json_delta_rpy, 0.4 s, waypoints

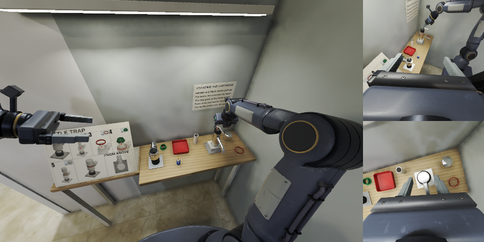R 562 -338 217, 47 -7 -88, -14 -99 0, 56. L 399 236 425, 24 -87 -43, -94 -32 12, 110. Base. Camera 57 -15 684, 77 -14 -62, -17 -98 0

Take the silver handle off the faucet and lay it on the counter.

{"right": {"position": {"x": 9.3, "y": -1.5, "z": -17.1}, "rotation": {"roll": 0.0, "pitch": -0.2, "yaw": 0.0}}, "left": {"position": {"x": -0.5, "y": -0.1, "z": 0.1}, "rotation": {"roll": 0.0, "pitch": -0.1, "yaw": 0.0}}, "base": {"forward": -0.1, "left": 0.1, "turn_left": 0.0}}
